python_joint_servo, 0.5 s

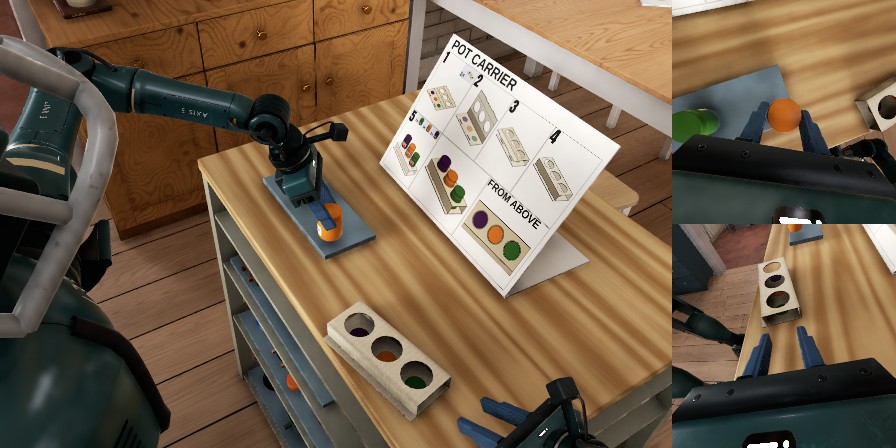R joints 53 5 -30 45 -94 96 -90, 531 2 55, -32 80 -50, 93 37 -1, 36. L joints 100 86 -113 108 -94 52 3, 454 418 83, 41 -15 -90, -32 -95 1, 43. Torso joints 379. Camera 226 -325 769, 23 70 -68, 95 -30 0
right.servo_j([0.929, 0.080, -0.520, 0.778, -1.635, 1.671, -1.567])
right.gripper.move(0.036)
left.servo_j([1.752, 1.509, -1.965, 1.878, -1.638, 0.915, 0.053])
left.gripper.move(0.043)
torso.move(0.379)

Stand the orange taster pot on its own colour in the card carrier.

left.servo_j([1.826, 1.326, -2.037, 2.058, -1.795, 0.934, 0.431])
left.gripper.move(0.035)
